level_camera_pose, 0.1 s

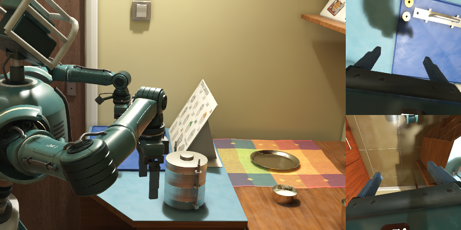R -35 522 1074, 0 100 1, -26 -1 97, 110. L -169 647 1755, 0 100 0, -3 0 100, 103. Base. Camera 797, 1 31 95, 100 -5 0
R491631519500600501474499597110 L458662689500600500497500600103 B500500500

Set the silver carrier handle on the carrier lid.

L448665699500600500495500600103
